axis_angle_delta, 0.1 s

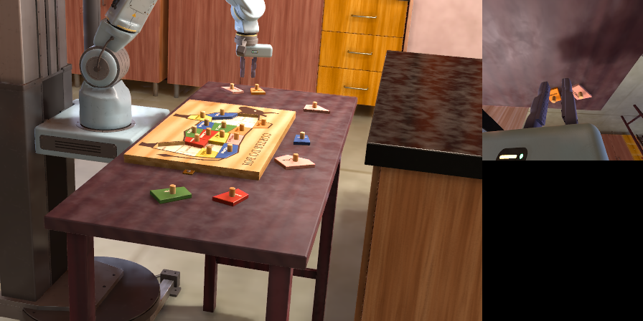R 408 231 88, 0 -1 -100, -96 -30 0, 20. Base. Camera 846 -1803 575, -20 92 -35, 97 23 5

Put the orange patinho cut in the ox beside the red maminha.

position: 0.4 6.2 -0.9; rotation: 0.00 0.00 -1.00 5.0
